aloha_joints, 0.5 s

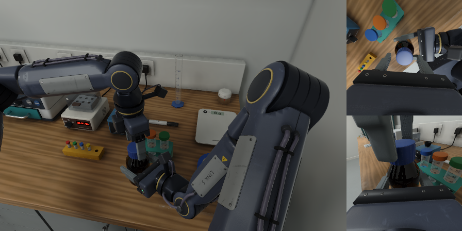R joints 1 50 4 135 132 62 -19, 410 26 84, 52 83 -21, 84 -54 0, 69. L joints 12 60 80 98 -64 97 -150, 402 12 170, 0 0 -100, -77 -64 0, 72. Torso joints 524. Camera 23 -154 599, 77 13 -62, 17 -99 1
[0.209, 1.043, 1.400, 1.707, -1.121, 1.699, -2.625, 0.66, 0.015, 0.875, 0.071, 2.357, 2.297, 1.089, -0.328, 0.63, 0.524]

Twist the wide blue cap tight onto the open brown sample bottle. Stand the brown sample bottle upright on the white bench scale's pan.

[0.319, 0.873, 1.563, 1.751, -1.062, 1.723, -2.569, 0.66, 0.155, 0.749, -0.005, 2.425, 2.180, 1.117, -0.269, 0.54, 0.524]
